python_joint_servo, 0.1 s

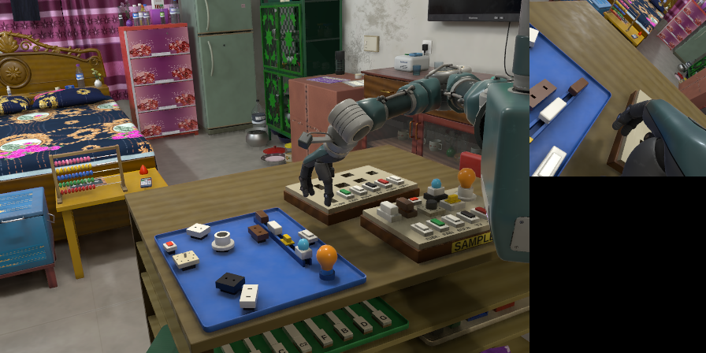R joints 86 78 -92 133 48 -92 99, 436 -307 96, 0 0 -100, 73 -68 0, 62, tips 15 9 124, 24 85 126, 6 85 125, -10 40 66, -21 39 60. Torso joints 596. Base. Camera 190 749 528, 32 -89 -33, -95 -32 -6
arm.servo_j([1.493, 1.360, -1.614, 2.321, 0.836, -1.600, 1.724])
arm.gripper.move(0.062)
arm.move_thumb(0.015, 0.009, 0.124)
arm.move_index(0.024, 0.085, 0.126)
arm.move_middle(0.006, 0.085, 0.125)
arm.move_ring(-0.010, 0.040, 0.066)
arm.move_little(-0.021, 0.039, 0.060)
torso.move(0.596)
base.move(0.000, 0.000, 0.000)

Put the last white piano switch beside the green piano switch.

arm.servo_j([1.451, 1.207, -1.622, 2.309, 0.810, -1.671, 1.850])
arm.move_thumb(0.015, 0.008, 0.125)
